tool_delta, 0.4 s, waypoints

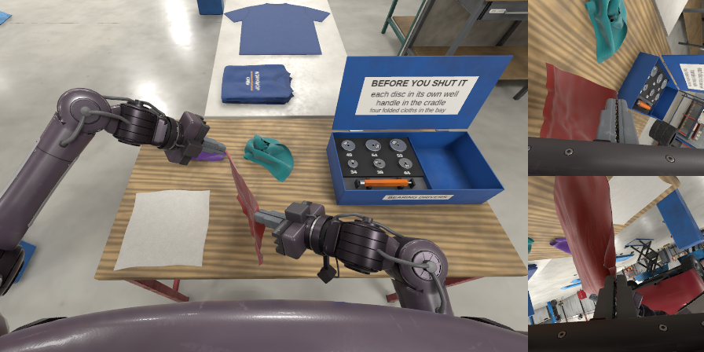R -4 474 214, -76 47 46, -62 -30 -73, 2. L -113 472 400, 64 70 32, 58 -71 41, 1. Base. Head 0 56. Camera 750, 0 83 56, 100 0 0

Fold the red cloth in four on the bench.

R502523511499506530502 L499505505502487510499 B500500500
